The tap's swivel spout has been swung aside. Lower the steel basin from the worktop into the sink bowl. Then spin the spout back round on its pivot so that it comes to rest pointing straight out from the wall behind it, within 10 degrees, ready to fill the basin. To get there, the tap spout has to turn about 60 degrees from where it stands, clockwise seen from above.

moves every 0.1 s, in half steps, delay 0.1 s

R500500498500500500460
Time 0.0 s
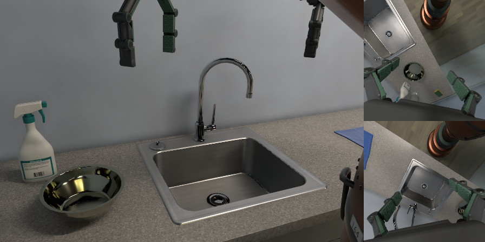C523 R588537452500600500458500409138e670497458 L487530393500600500458500409138e509480308

R494506501498502502460
R482516503495504505460
R460534504489510508460 L500500498
R434552507482516513460
R410570509478522515460
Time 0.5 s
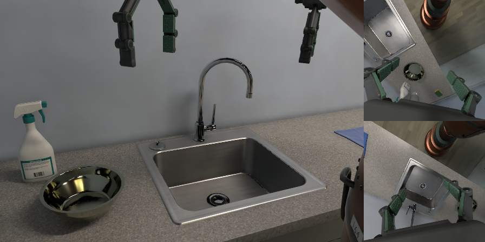C523 R584540452497600497455496411109e670499459 L487530393500600500458500409138e509480308

R392580507477526520460e433610580
R381586505477528520460e423624580
R375584502479528519465e420612564
R372582496480526517500e417604552
R370580493482526517500e415594541
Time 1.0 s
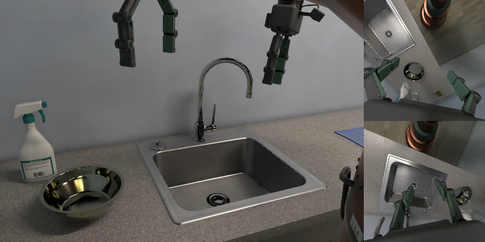C523 R563556454484597483442477422064e657519474 L487531393500600500458500409138e509480308

R367578491484526516500e414592533 L500498498
R367578491488526514500e411582525
R369574489490526514500e410580517
R369572487492526511500e407572511
R366570485492526511500
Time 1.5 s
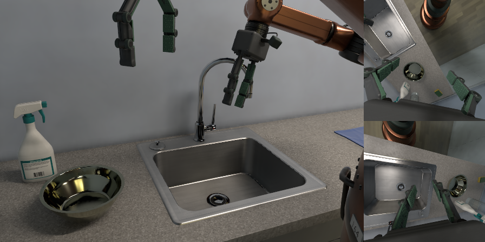C523 R537571452472593477432464436051e638537481 L487530393500600500458500409138e509480308

R365568485494524511500
R364568483494524511500
R366566483495524509500
R366566483495524509500
R366566483497524508500
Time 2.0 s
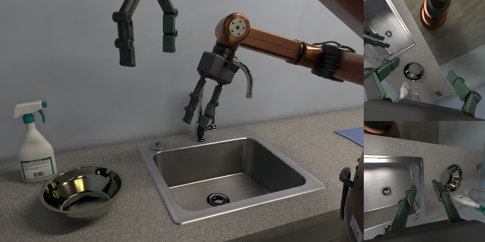C523 R511585449463590477425457450051e619550480 L487530393500600500458500409138e509480308

R366568481497524508500
R366568481497524508500
R368572483497522508500
R372576482497520508500
R384580482497518508500
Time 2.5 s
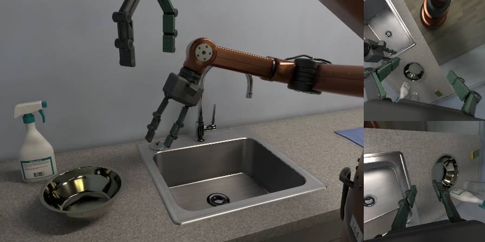C523 R484598446456588480420452463051e599559475 L487530393500600500458500409138e509480308

R398582482499514506500
R421574485501510504500
R446558490501506504500
R469538494
R486522500
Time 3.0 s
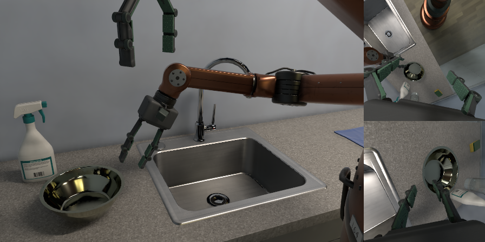C523 R467613442453586482419450470051e584567466 L487530393500600500458500409138e509480308

hold
hold
hold
hold
hold
hold
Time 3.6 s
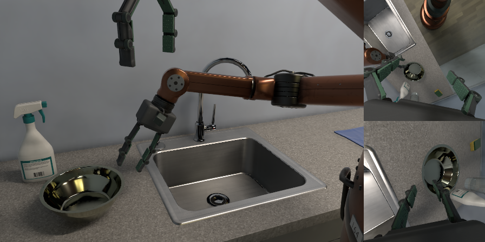C523 R466615442452586482419449471051e583568466 L487530393500600500458500409138e509480308

hold
R500496498
hold
hold
R502498500
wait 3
R493510497
R487524494
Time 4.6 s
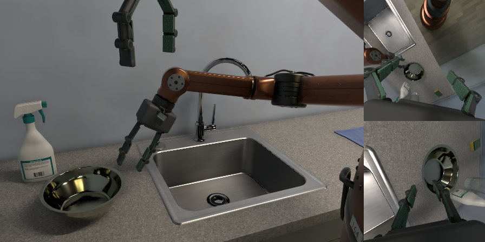C523 R466615442452586482419449471051e583568466 L487530393500600500458500409138e509480308

R476544487
R467558482
R463564481
R465560483
R472548488
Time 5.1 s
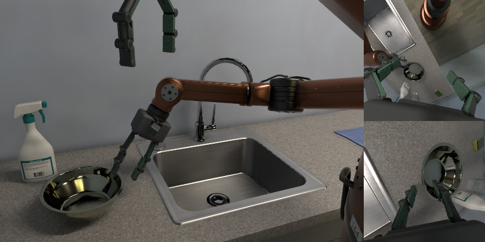C523 R461623440452586482419449471051e579571462 L487530393500600500458500409138e509480308

R480534491
hold
R495508497
hold
R500502498500500500460
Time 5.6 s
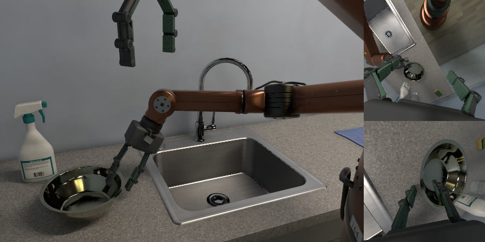C523 R457629438452586482419449471051e576574458 L487530393500600500458500409138e509480308

R500500500500500500460
R500500500500500500460
R500498500500500500460
R502498498500500500463
hold
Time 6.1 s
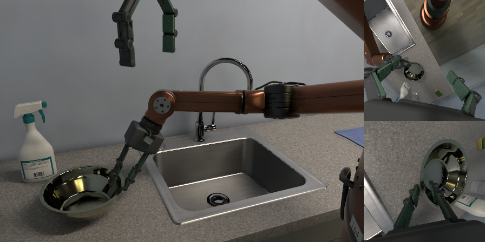C523 R457630438452586482419449471028e576574458 L487530393500600500458500409138e509480308

hold
R500500500
hold
hold
R500498500
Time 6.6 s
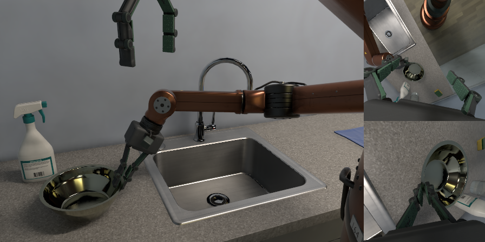C523 R457629438452586482419449470009e576574458 L487530393500600500458500409138e509480308

R500490500
R500476500
R500454500
R500434498
R502432500
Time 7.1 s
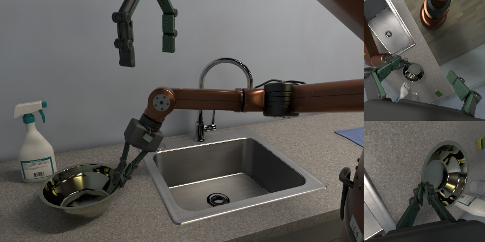C523 R457627438453586482419450470008e575573459 L487530393500600500458500409138e509480308

R500442498
R502464498
hold
R500490500
hold
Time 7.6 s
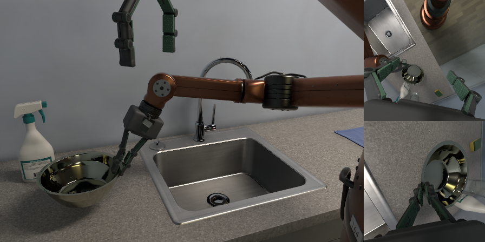C523 R457617438453586482419449470008e575568460 L487530393500600500458500409138e509480308

hold
hold
R515498506500502502500
R534498513500506502500
R565496529500510502500
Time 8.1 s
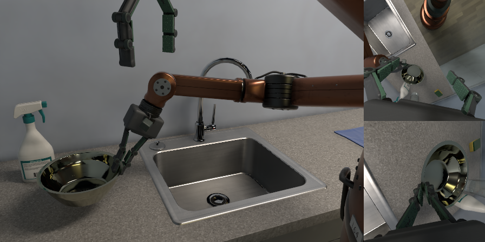C523 R458617439452586483419449471008e575568460 L487530393500600500458500409138e509480308

R595494539498514502500e590510552
R619494552498516500500
R631494556498518500500
R640494559498520500500
R642494560498520498500
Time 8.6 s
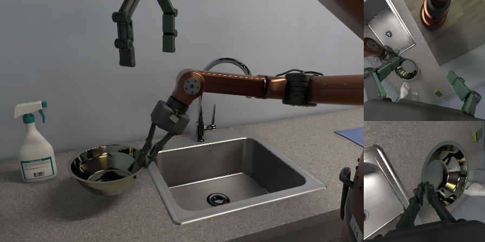C523 R478616447450586488417448480008e593569470 L487530393500600500458500409138e509480308

R642494560498520498500
R644494560500520498500
R644494560500520498500
R644494560500520500500
R642492560500520500500
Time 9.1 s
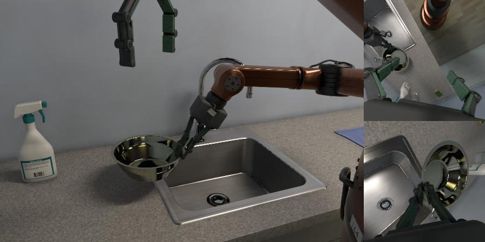C523 R506615460449586495415448492008e622563479 L487530393500600500458500409138e509480308

R642492560500520500500
R642492560500520498500
R642494560500520498500
R640500559500522498500
R638512557500522500500
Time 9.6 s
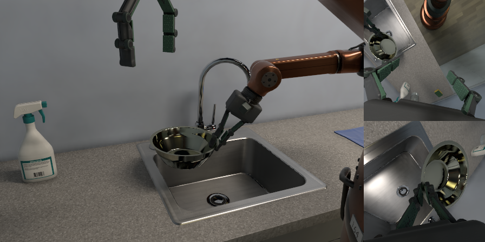C523 R534614472448586502414448504008e651546479 L487530393500600500458500409138e509480308

R627536552500520500500
R612562549500516500500
R584592536500512498500
R559612528
R537628515500506498500
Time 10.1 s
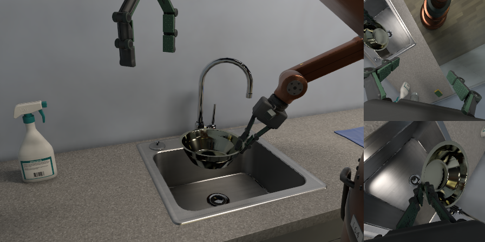C523 R556625481449586508415449514008e664524472 L487530393500600500458500409138e509480308

R519634505
R508636501
R504636497
R502634498
R502630498 L500500498
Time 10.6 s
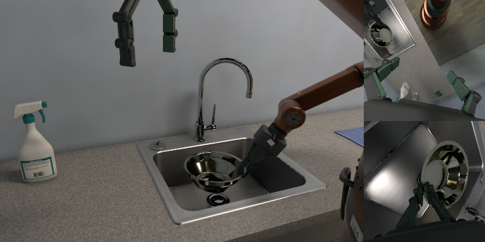C523 R559651483450586508415449516008e665545474 L487530393500600500458500409138e509480308

R502612498
R501588496
R500558498
R500536498
hold
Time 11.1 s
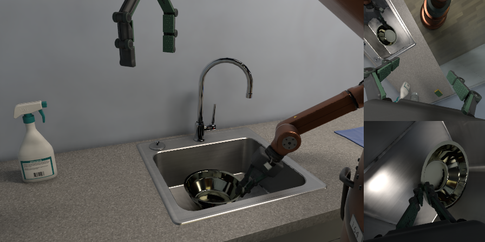C523 R559671483450586508415449516008e663563473 L487530393500600500458500409138e509480308

hold
hold
R502500498500500500500
hold
hold
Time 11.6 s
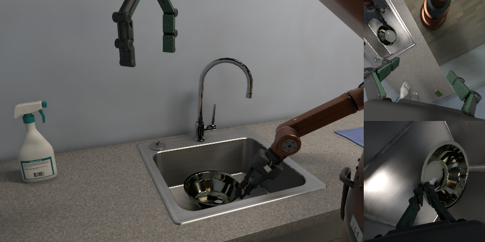C523 R559672483450586509416449515008e663565473 L487530393500600500458500409138e509480308

hold
R500500498500500500531
hold
hold
R500500500
hold
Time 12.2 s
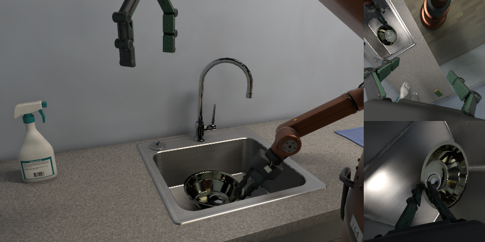C523 R559672483450586509416449515023e663565473 L487530393500600500458500409138e509480308

hold
R502498500
R506488499
R514474496
R523448495502498498500
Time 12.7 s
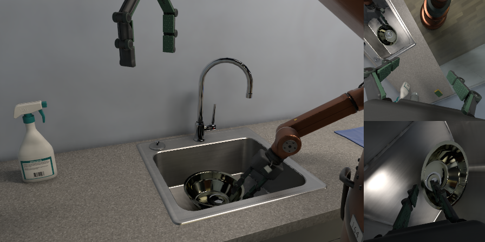C523 R559672483450586509416449515039e663565473 L487530393500600500458500409138e509480308

R529422494504498497500
R526392496507494495500
R516370496511490492500
R510358501515486490500
R507352507518484487528
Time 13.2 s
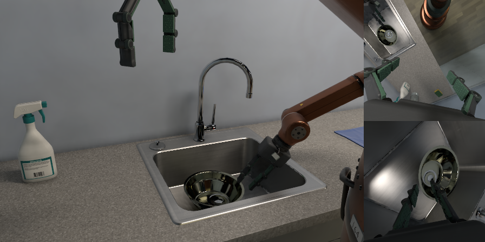C523 R564657482451586511414450511039e666548474 L487530393500600500458500409138e509480308

R513354518524480484500
R519356532530476484500
R527364545534472481500
R530372554535472479500
R535384560535470479500
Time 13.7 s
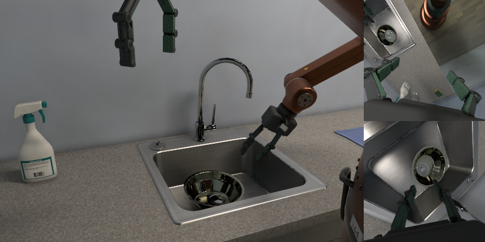C523 R567628487458588520409458491060e664518470 L487530393500600500458500409138e509480308

R538392565535470479500
R540398569535470479500
R539398571537472478500
R539400571537472478500
R535400574537472478500
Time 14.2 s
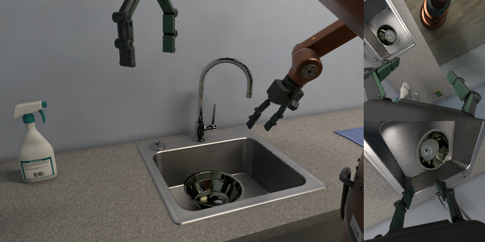C523 R574607499465587534409477465067e661493459 L487530393500600500458500409138e509480308

R524408581534474481500
R507418590528478484500
R485438595519486489500
R467456594511492492500
R458472587
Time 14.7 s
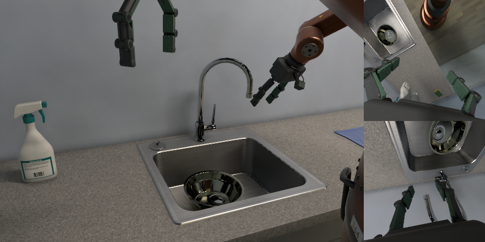C523 R578590515469583546415497447067e663486453 L487530393500600500458500409138e509480308

R458480575504498499500
R466486557
R475490540
R485494522
hold
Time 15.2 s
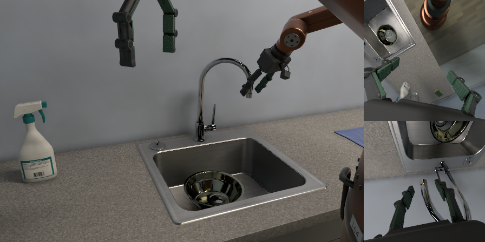C523 R570586530469582547416500446067e663498462 L487530393500600500458500409138e509480308

hold
R498496500500500500460
R500498498500500500460
R500498500500500500460
R500500500500500500460
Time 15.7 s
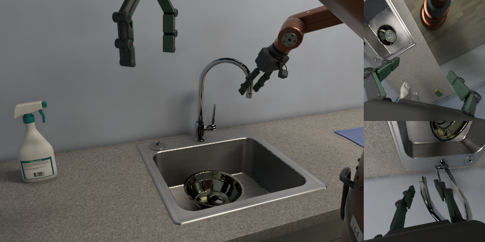C523 R569585531469582548416500446060e663500463 L487530393500600500458500409138e509480308

R500500500500500500467
hold
hold
R500498498
hold
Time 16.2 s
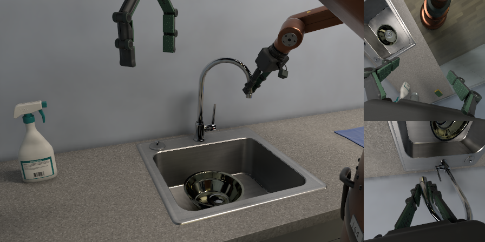C523 R570585531469582548416500446023e663500463 L487530393500600500458500409138e509480308

hold
R500498498500500500494
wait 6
R497498496
hold
hold
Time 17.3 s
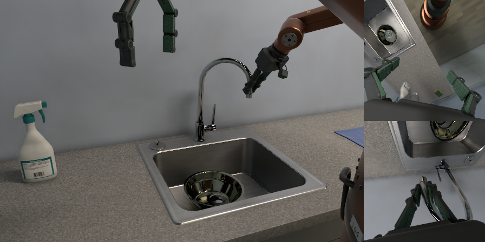C523 R570585531469582548416500446022e663500463 L487530393500600500458500409138e509480308

hold
R497498490500504500500
R493498479500510500500
R486498462500520500500
R480500448500530500500
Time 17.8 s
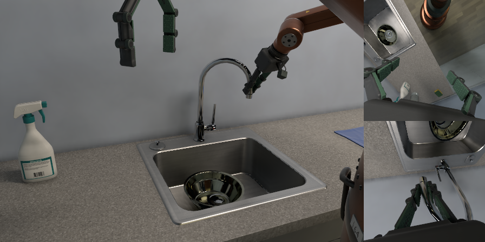C523 R569585529471582549414500449022e662500463 L487530393500600500458500409138e509480308

R478500443500532500500e504588542
R478500447500534502500e513652559
R477500453501532504500
R473500451501536504500
R464500445500542502500
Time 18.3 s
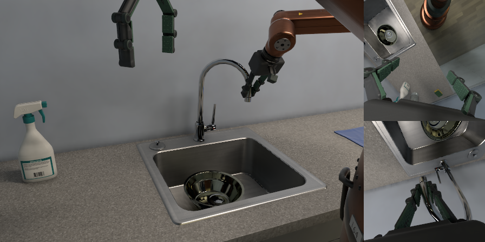C523 R565585519483582555405501469022e663518471 L487531393500600500458500409138e509480308

R452500436500546502500
R444500431500548502500
R438500432498548502500e367566527
R434500437500548502500e361536518
R431500443500550502500e362512510
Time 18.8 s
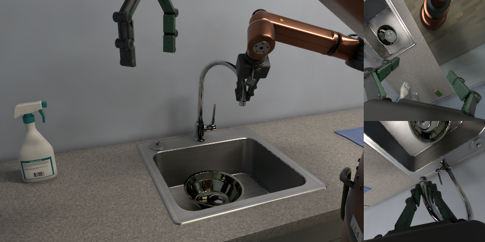C523 R557585507502582557400501502022e644543480 L487530393500600500458500409138e509480308

R426502448502548502500e363490502
R427500456502546502500e374462496
R432500465502542502500e387446490 Le500502502
R444500476502534502500e409446489
R459500484502524502500e436458491
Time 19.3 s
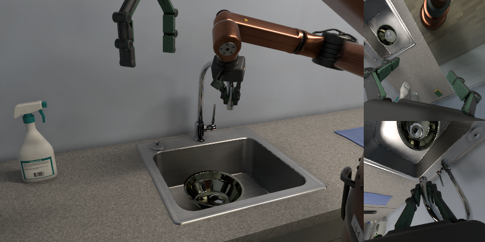C523 R544585498520582553406501534022e617541481 L487530393500600500458500409138e509480308

R475500494502514502500e463474493
Re483484496
R494500501
hold
hold
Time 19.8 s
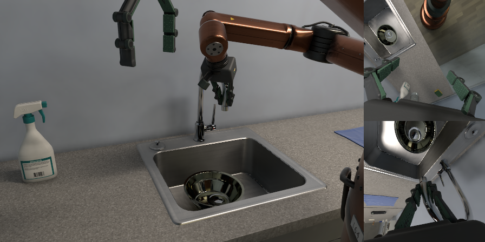C523 R540585496525582552409501542022e609535479 L487530393500600500458500409138e509480308

hold
R500500500500500500500
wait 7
R500500500500500500527
hold
hold
